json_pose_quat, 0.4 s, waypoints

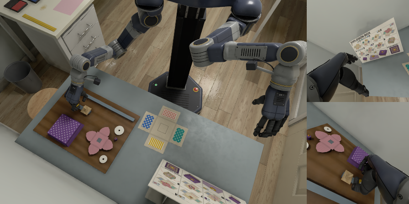R 474 -510 90, 0 -1 -100, 94 -35 1, 14, tips 17 26 107, 17 68 108, 6 44 75, -9 40 66, -21 39 59. L 556 233 381, 0 0 -100, -100 0 0, 96, tips 15 12 123, 21 -106 124, 4 -106 125, -13 -107 122, -28 -104 102. Base. Camera 854 -92 1020, -43 -5 -90, -14 99 1
{"right": {"position": [0.474, -0.510, 0.090], "rotation": [0.003, 0.822, 0.569, 0.000], "gripper": 0.014, "thumb": [0.017, 0.026, 0.107], "index": [0.017, 0.068, 0.108], "middle": [0.006, 0.044, 0.075], "ring": [-0.009, 0.040, 0.066], "little": [-0.021, 0.039, 0.059]}, "left": {"position": [0.556, 0.233, 0.381], "rotation": [0.000, 0.707, -0.707, -0.001], "gripper": 0.096, "thumb": [0.015, 0.012, 0.123], "index": [0.021, -0.106, 0.124], "middle": [0.004, -0.106, 0.125], "ring": [-0.013, -0.107, 0.122], "little": [-0.028, -0.104, 0.102]}, "base": [0.000, 0.000, 0.000]}

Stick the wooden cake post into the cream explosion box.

{"right": {"position": [0.474, -0.509, 0.045], "rotation": [0.002, 0.822, 0.570, 0.000], "gripper": 0.015, "thumb": [0.018, 0.026, 0.107]}, "left": {"rotation": [0.001, 0.707, -0.707, -0.001]}}
